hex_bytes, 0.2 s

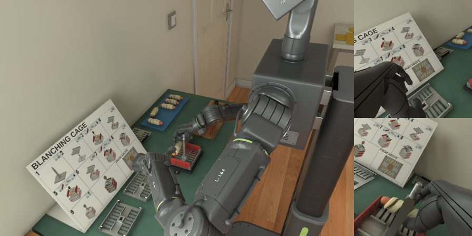R -31 787 876, -28 94 -20, -89 -18 43, 13, tips 13 22 104, 13 57 105, 5 37 53, -9 36 47, -18 35 43. L -143 725 689, 9 93 35, 80 14 -58, 18, tips 14 -18 91, 14 -61 92, 5 -36 62, -8 -34 55, -18 -33 50. Base. Camera 855, -3 59 81, 100 5 0

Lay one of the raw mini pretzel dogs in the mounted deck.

7D27D88A0806806813FFF8027DF80D7F882280E80080080080280C7FA800800800800800800800800800C52800800800800800800800800800800800800800800800800800800
